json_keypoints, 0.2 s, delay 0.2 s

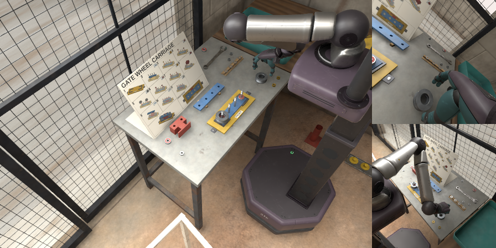R 358 -114 867, 0 0 -100, 100 0 0, 74, tips 15 2 124, 23 91 125, 6 91 126, -10 40 66, -21 39 60. Base. Camera -75 898 1883, 42 -42 -81, -76 -65 -6
{"arm": {"points": [358.6, -113.9, 986.9, 311.4, -114.1, 867.0, 405.5, -113.8, 866.9], "thumb": [15.5, 2.2, 124.2], "index": [23.4, 91.3, 125.4], "middle": [6.3, 91.3, 125.6], "ring": [-10.2, 40.5, 65.7], "little": [-21.2, 39.1, 59.5]}, "base": [0.0, 0.0, 0.000]}

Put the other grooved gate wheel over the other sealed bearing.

{"arm": {"points": [360.1, -112.7, 954.4, 312.8, -113.0, 834.4, 407.3, -112.8, 834.3], "thumb": [15.5, 1.9, 124.2], "index": [23.4, 91.5, 125.4], "middle": [6.3, 91.5, 125.6], "ring": [-10.3, 40.6, 65.4], "little": [-21.6, 39.1, 59.8]}, "base": [0.2, 0.2, 0.000]}
